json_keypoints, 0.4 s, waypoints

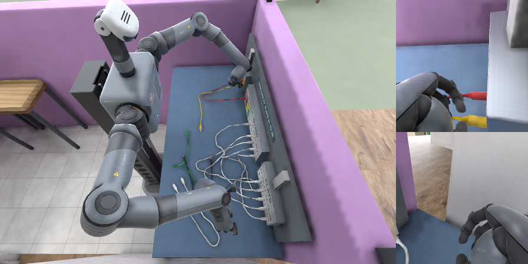R 445 -481 142, 40 11 -91, 9 -99 -8, 6, tips 17 31 108, 25 62 109, 6 44 75, -13 40 66. L 585 380 74, 40 4 -91, 51 -84 19, 4, tips 17 -32 107, 25 -61 109, 6 -43 72, -13 -41 63. Base. Camera 334 -569 984, -3 53 -85, 100 -1 -4
{"right": {"points": [396.5, -493.9, 251.5, 443.6, -468.3, 143.3, 445.9, -494.1, 141.4], "thumb": [17.3, 30.6, 107.7], "index": [25.3, 62.1, 108.8], "middle": [5.6, 44.1, 74.7], "ring": [-13.1, 39.9, 66.2]}, "left": {"points": [536.3, 375.0, 183.6, 590.6, 369.8, 76.0, 578.5, 389.8, 71.6], "thumb": [16.8, -31.5, 107.5], "index": [25.2, -60.6, 108.7], "middle": [5.6, -43.1, 72.1], "ring": [-13.2, -40.7, 63.3]}, "base": [0.0, 0.0, 0.000]}

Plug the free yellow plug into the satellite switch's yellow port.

{"right": {"points": [396.2, -494.7, 251.5, 443.2, -469.3, 143.2, 445.5, -494.9, 141.3], "thumb": [17.2, 30.3, 107.6], "index": [25.1, 62.6, 108.5], "middle": [5.6, 43.5, 74.1], "ring": [-13.3, 39.7, 66.0]}, "left": {"points": [494.8, 355.9, 220.1, 547.0, 337.9, 112.7, 538.6, 364.6, 107.8], "thumb": [17.1, -27.9, 108.2], "index": [25.4, -64.6, 109.1], "middle": [5.6, -43.4, 74.4], "ring": [-13.3, -39.8, 66.8]}}
